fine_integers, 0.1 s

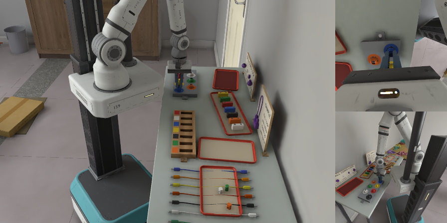R 87 335 50, 0 0 -100, -58 -82 0, 9. Base. Camera 1222 -523 846, -68 47 -56, 57 82 0
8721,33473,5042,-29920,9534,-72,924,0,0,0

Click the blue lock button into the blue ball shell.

8726,33486,4920,-29997,9558,-30,2024,-4,2,0
